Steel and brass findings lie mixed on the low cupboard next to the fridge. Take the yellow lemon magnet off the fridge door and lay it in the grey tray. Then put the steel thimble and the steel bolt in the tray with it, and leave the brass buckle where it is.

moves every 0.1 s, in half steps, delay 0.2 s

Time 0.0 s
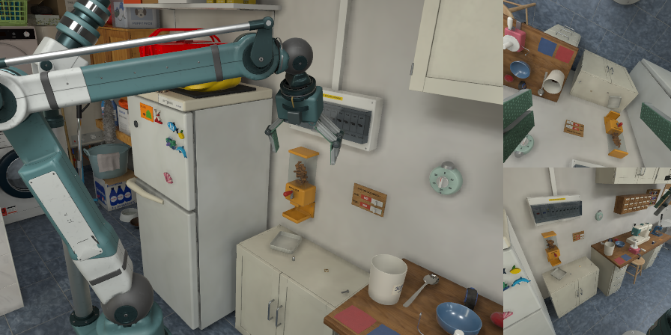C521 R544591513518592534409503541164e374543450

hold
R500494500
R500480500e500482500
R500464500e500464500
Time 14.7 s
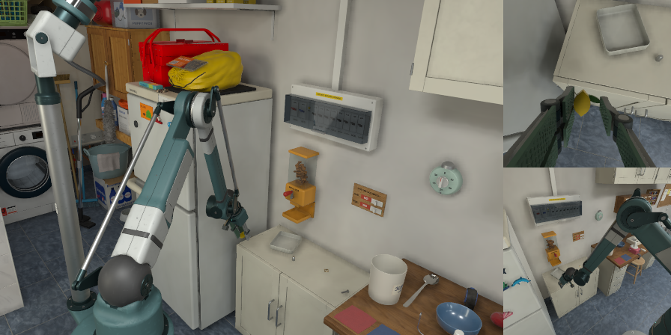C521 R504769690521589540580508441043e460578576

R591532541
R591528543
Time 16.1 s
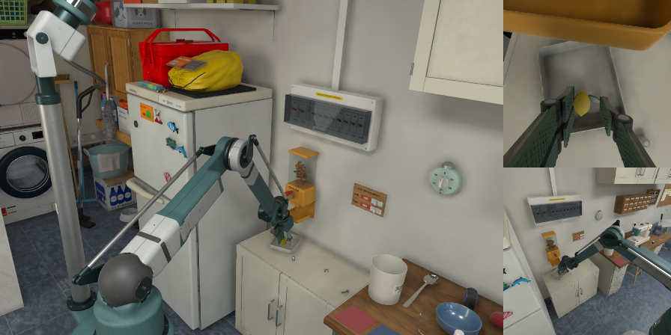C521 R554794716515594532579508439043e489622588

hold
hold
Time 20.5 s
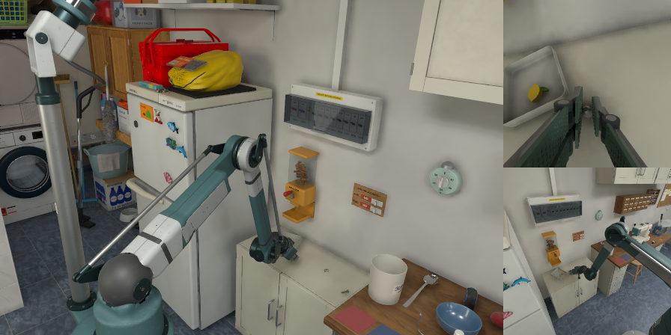C521 R565796687539569562565527429015e498615580

R500460500
R500464500
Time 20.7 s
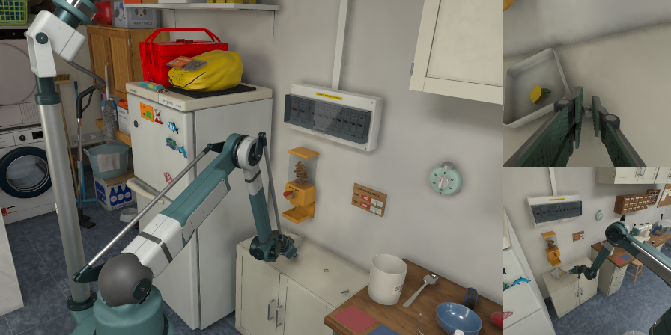C521 R565792687538569561565527429015e497611579

R500474500
R500486502
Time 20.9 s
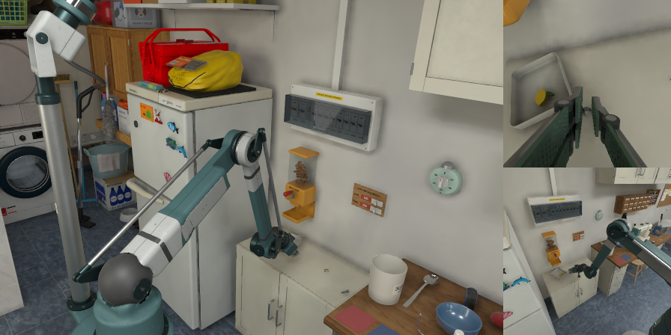C521 R565788687538569561565527429015e496607577

hold
hold
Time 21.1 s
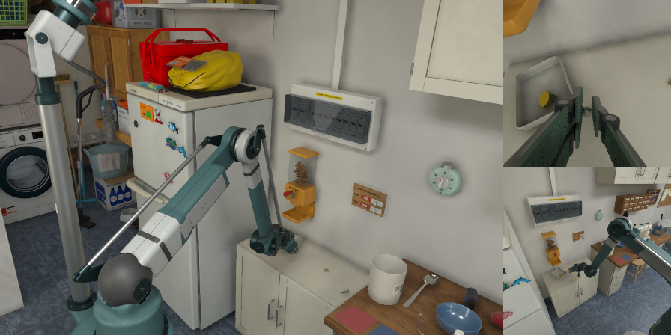C521 R565786687538569561565527429015e496606577

hold
hold
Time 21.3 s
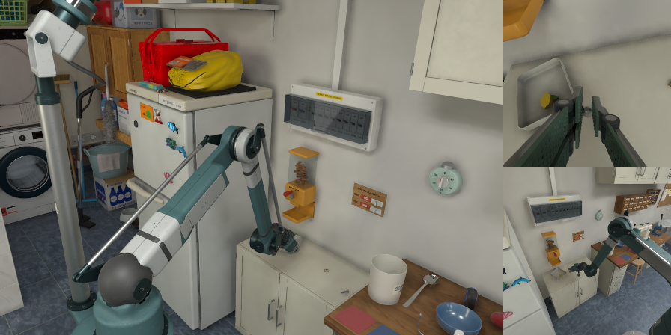C521 R565785687539569562565527429015e496606577

hold
hold
R500502500
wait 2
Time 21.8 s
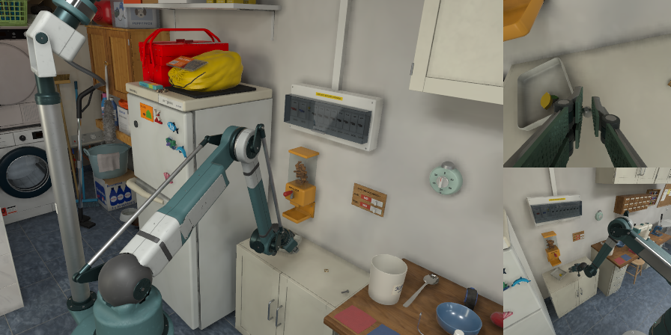C521 R565786687539569562565527429015e496606577

hold
R498498518500498500500
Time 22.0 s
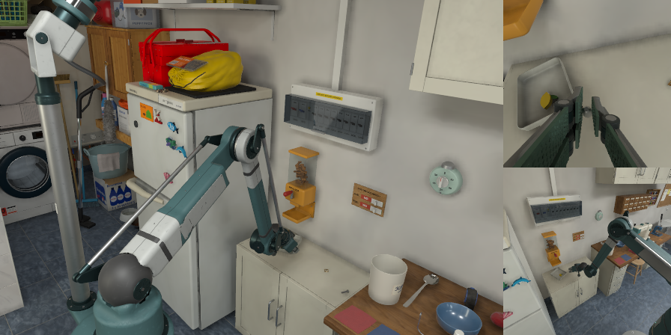C521 R565786687539569562565527429015e496606577

R493496539500496500500
R490494561500496500500
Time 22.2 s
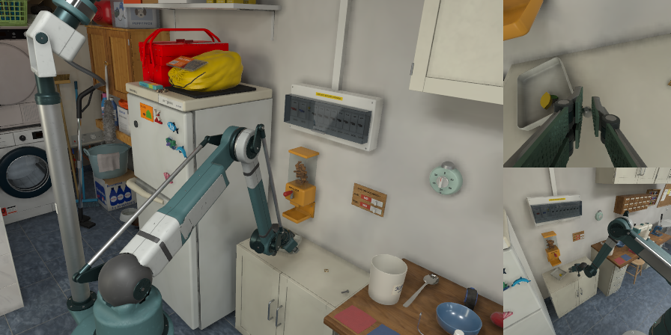C521 R565785689538569562566527430015e496607577

R487490577502496500500
R483492591502494500500
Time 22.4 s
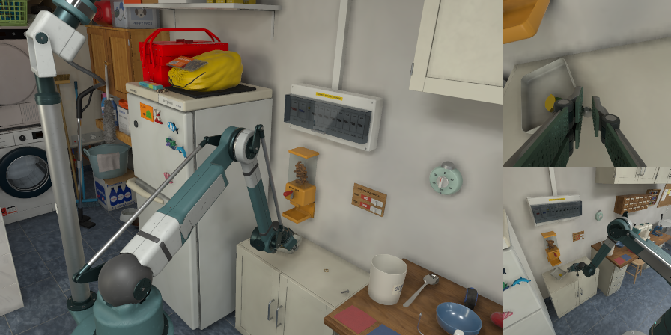C521 R563785697537569562567527431015e494608579

R484494597502492498500
R483500601502492498500
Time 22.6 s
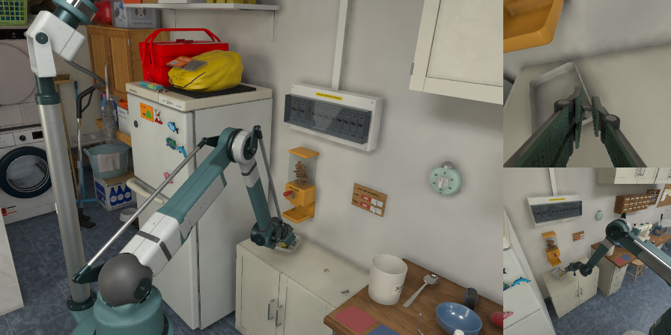C521 R562784708535570562568527432015e492610581

R484502597504492499500
R487508585504494499500
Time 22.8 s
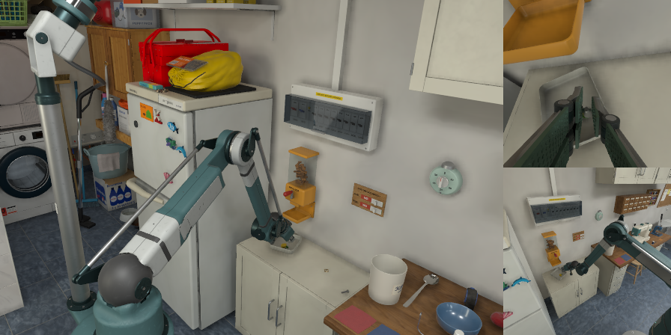C521 R560784716534570563569526433015e489614584

R490516572504494499500
R494526552
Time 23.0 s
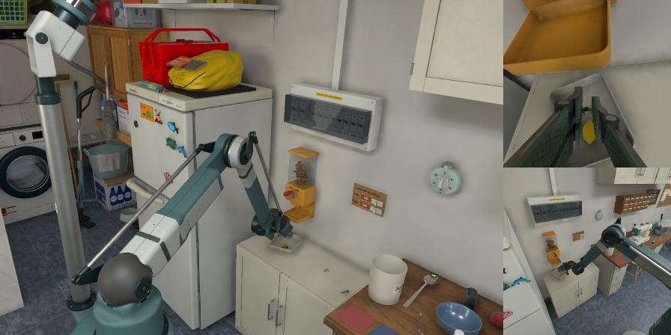C521 R559785726532570564571527435015e488619587

R502536537
R502538525
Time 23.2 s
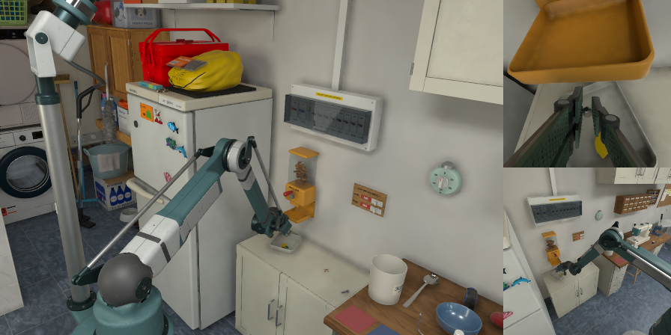C521 R558788733532569565572527436015e487624589

R504532517
R502522511
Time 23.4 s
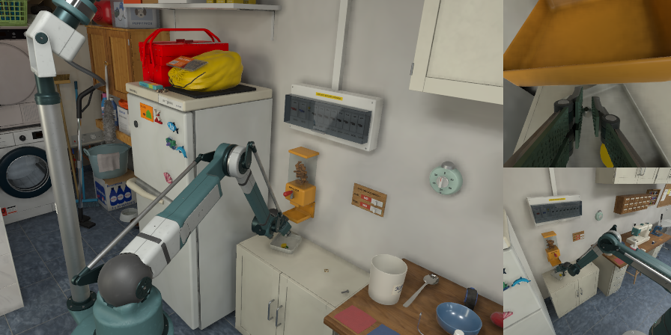C521 R559793736532569565572527436015e488629591

R503516507500500500515
R501508504
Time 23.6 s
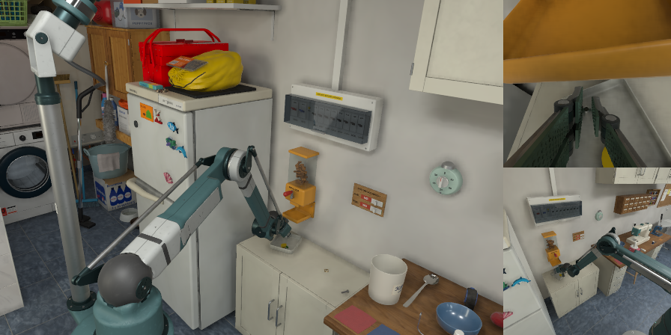C521 R559795736532569565572527436015e488632592

hold
hold
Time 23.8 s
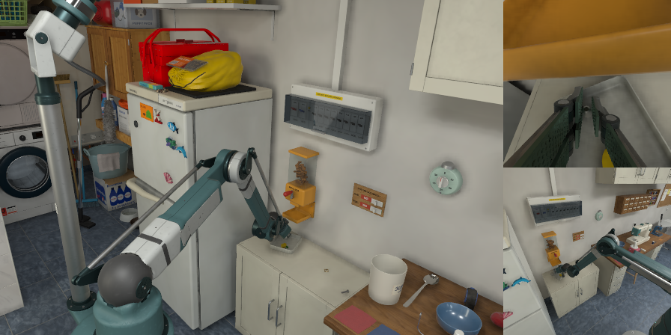C521 R559795737532568566572527436015e488634592

hold
hold
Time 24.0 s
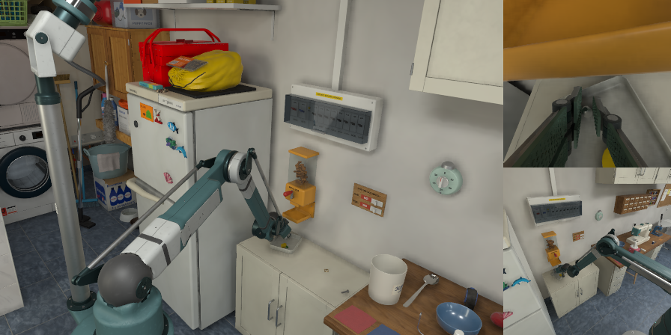C521 R559796737532568565572527436030e488634592

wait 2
R496482491
R490466479
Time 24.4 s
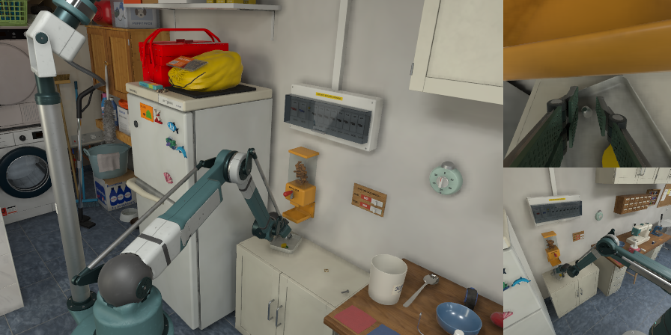C521 R559796737532569565572527436030e488634592

R491456467
R497458460
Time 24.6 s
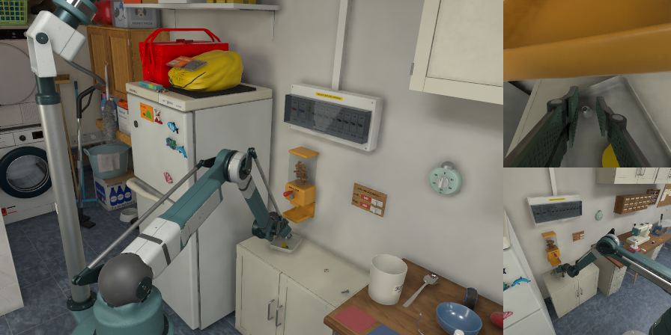C521 R559793736532568566572527436030e487629591

R510466445498502502500
R528478432495504505500
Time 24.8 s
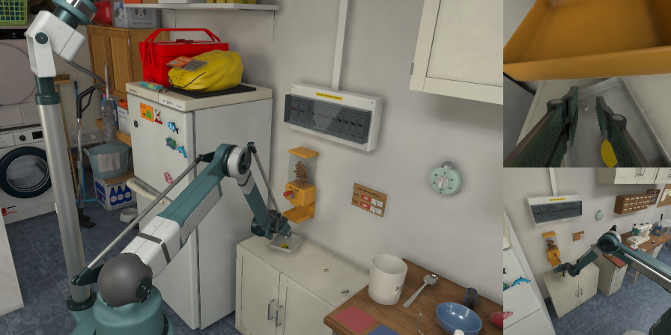C521 R558787730532568566572527436030e487622589

R543488420494506507500
R549494413492506506500
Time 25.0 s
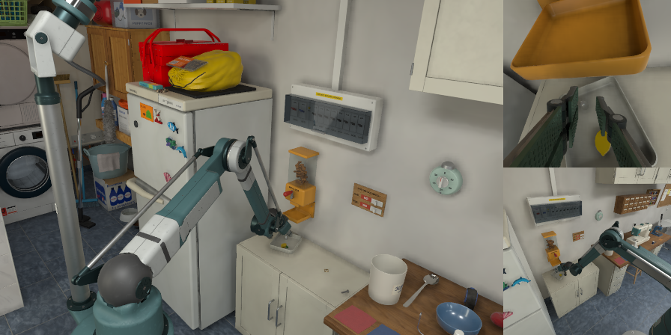C521 R559785725532569565571527435030e489617586

R553496412493506505500
R553496410493506505500
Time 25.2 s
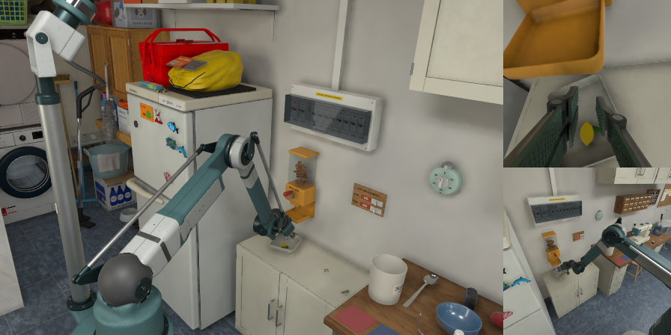C521 R564783716532571563569528433030e493613582

R556498408492506506500
R555500410492508506500
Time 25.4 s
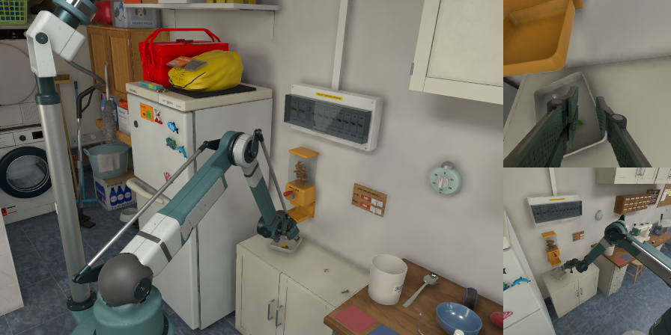C521 R570783706532573561567527431030e497609578

R557502410490508506500
R557502412490508506500
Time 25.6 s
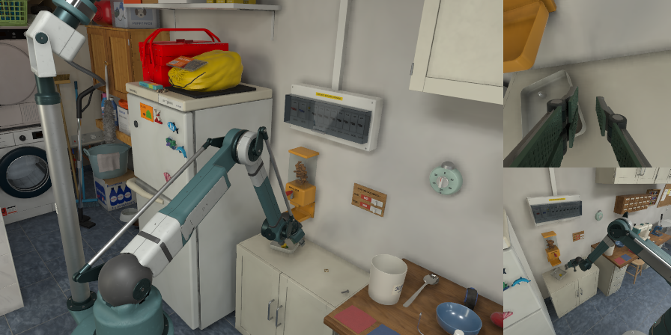C521 R576783696531575558565528429030e501606574

R559504413488510508500
R558504415485514511500
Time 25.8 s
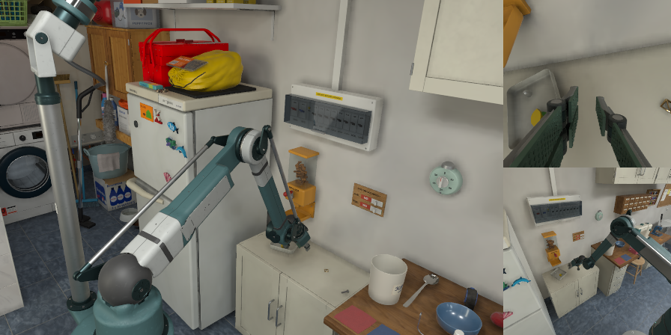C521 R583783684531578555562527426030e505604569

R563506414483516512500
R562508416483516512500
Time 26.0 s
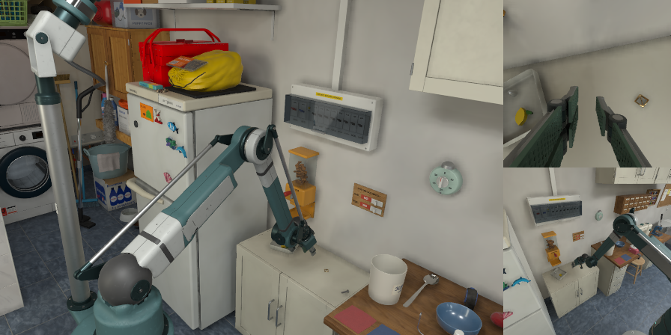C521 R588783676531580551559526424030e508602565

R564510416483516512500
R564512416483516512500
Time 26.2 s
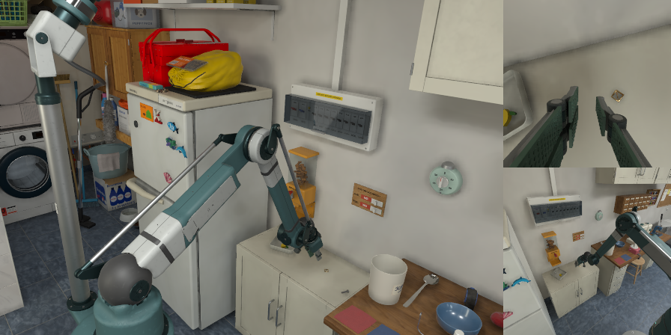C521 R595784667529584545553525419030e512601562

R564512416483516512500
R564512416483516512500
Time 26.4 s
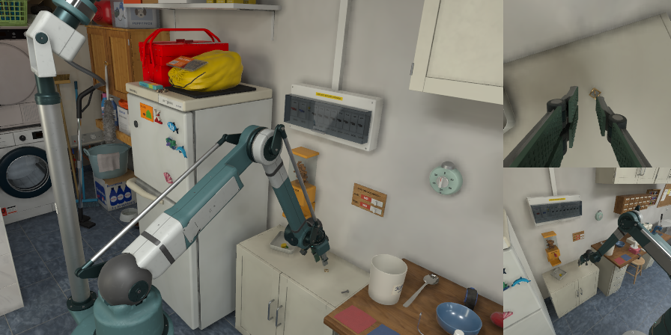C521 R603785655527589537546522414030e516601558

R564512418483516511500
R563510422485516511500
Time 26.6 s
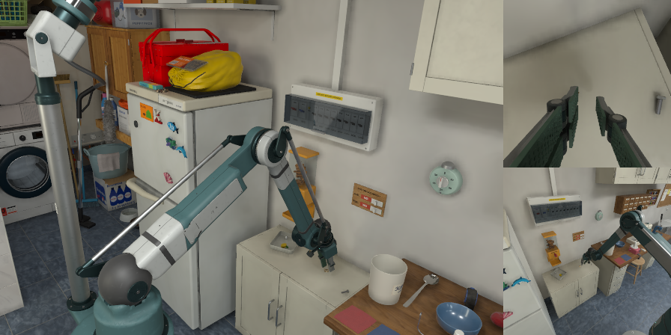C521 R610786646524592530540519410030e520602554

R558510427485514511500
R549508437488512509500
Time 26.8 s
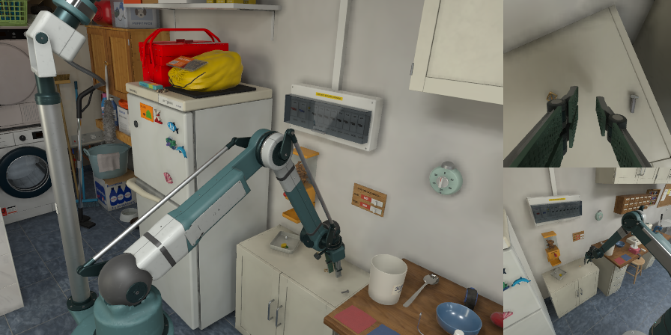C521 R615787640522594526535517408030e524603551

R535506455490510506500
R526504469491506502500
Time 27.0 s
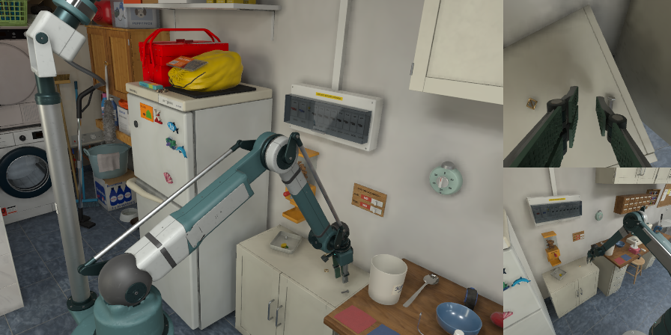C521 R622788630518596519529514405030e527605548

R511502486
R503500497498502500500
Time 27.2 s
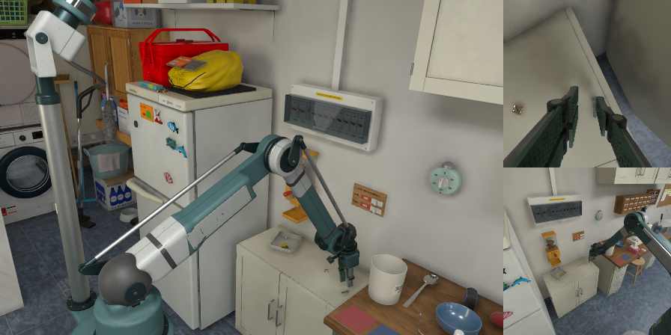C521 R625789627517597517527512404030e529606547

hold
hold
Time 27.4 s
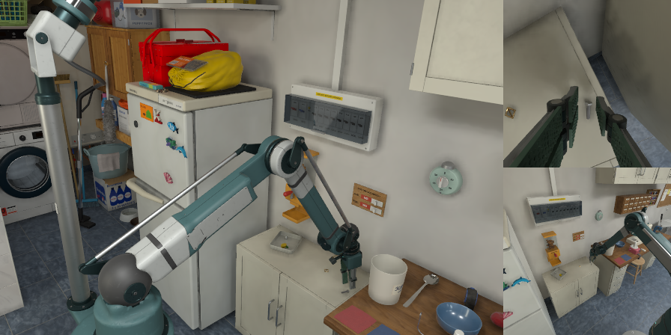C521 R626789626517597516526511404030e529606547

hold
hold
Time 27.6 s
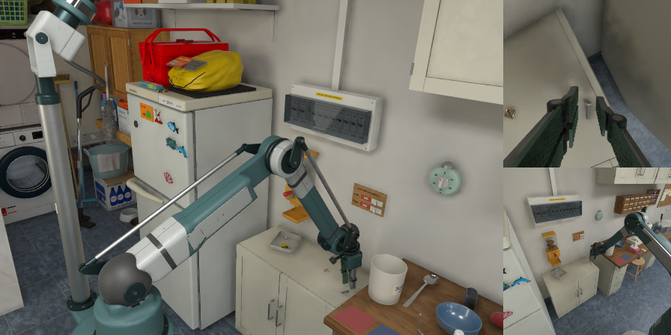C521 R626789626517597515526511404030e529606547

hold
hold
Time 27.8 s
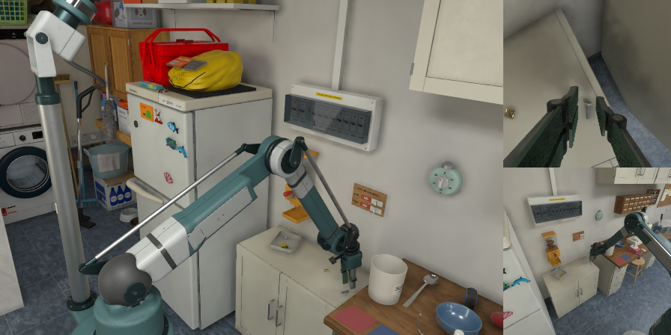C521 R626789626517597515526511404030e529606547

hold
R499516504500498500500
R499530506
R499532504500498498500
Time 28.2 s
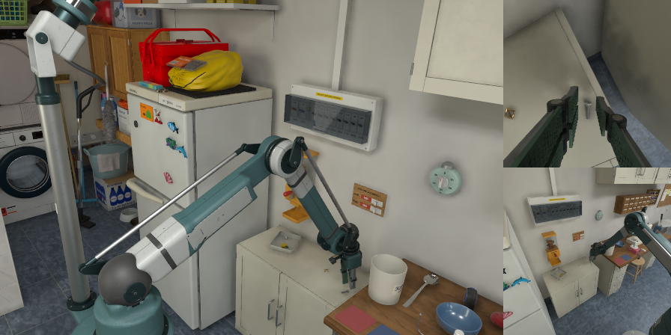C521 R626789626517597515526511404030e529607547

R498524500
R500522500
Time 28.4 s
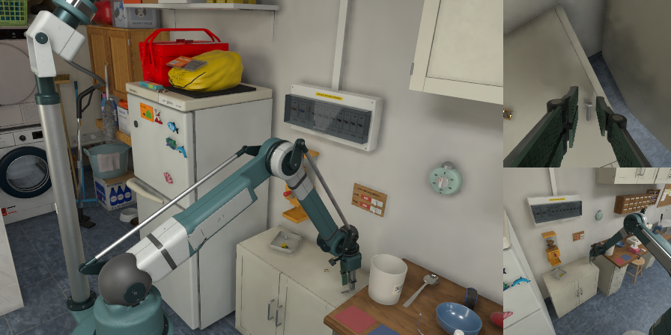C521 R626794627517597516527511404030e530610548

R500520502
R500514500
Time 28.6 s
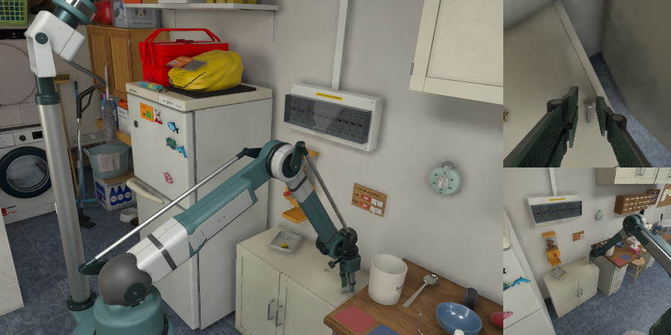C521 R626796627518597516527511404030e531611549

R500510500
hold
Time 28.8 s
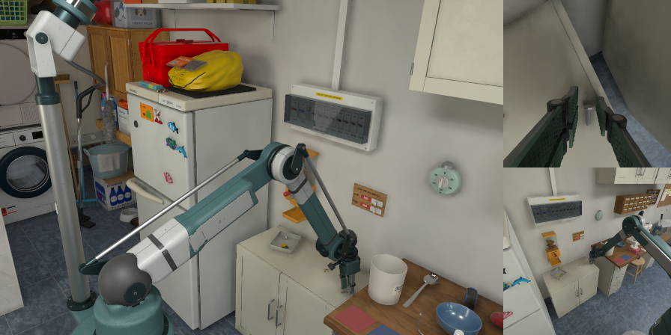C521 R625798627518597516527511404030e531613549

R500504500500500502482
hold
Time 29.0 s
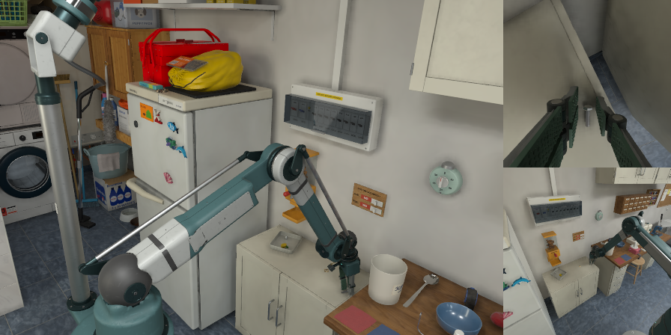C521 R626798627518597516527510404030e531613549

R500504500500500500500
hold
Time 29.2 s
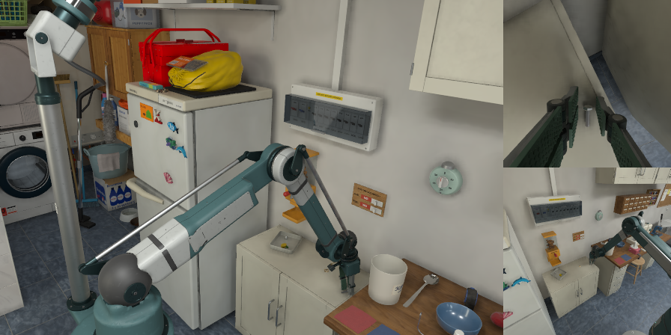C521 R626798627517597515527510404030e531613549

hold
hold
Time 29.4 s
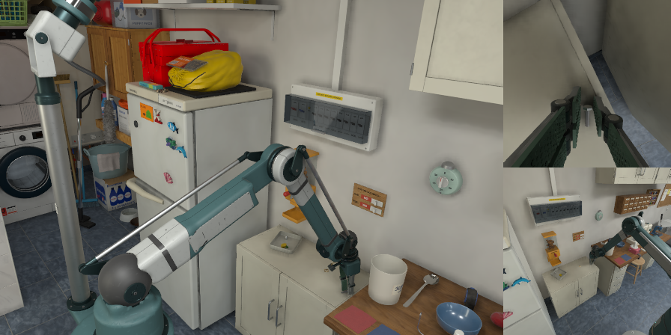C521 R625799627517597515527510404016e531613549

hold
hold
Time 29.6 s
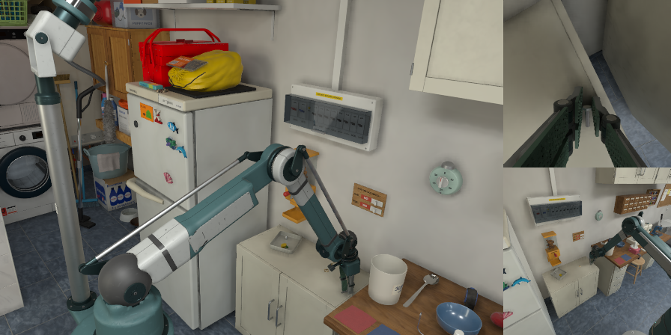C521 R625799627517597516527511404015e531613549

R498488498
R497474495
R495460495
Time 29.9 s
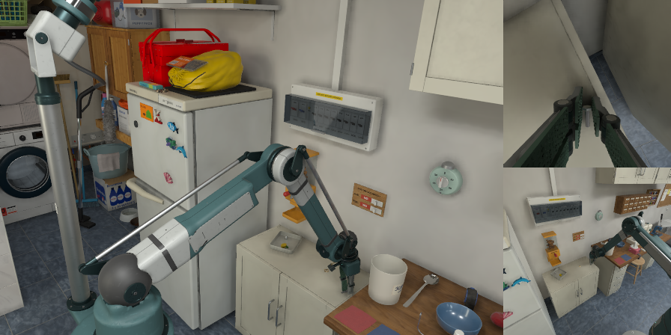C521 R625798627517597516527511404015e531613549

R495458495
R495464497
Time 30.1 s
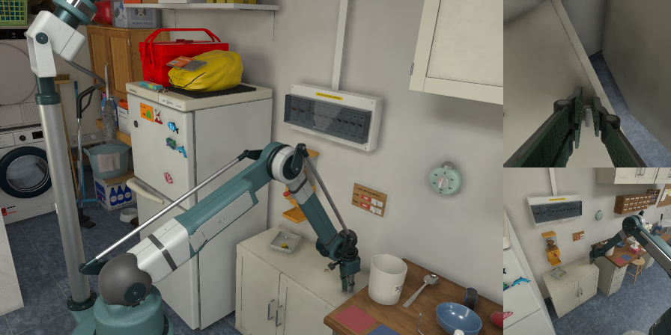C521 R625795626517597516527510404015e530609548

R497474497
R498488500
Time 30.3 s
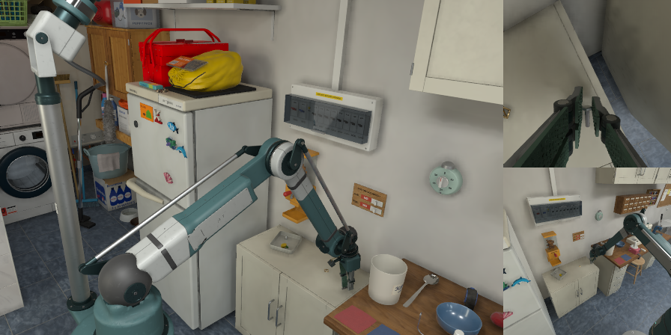C521 R624789625517597516527510404015e529605547

hold
R500500500
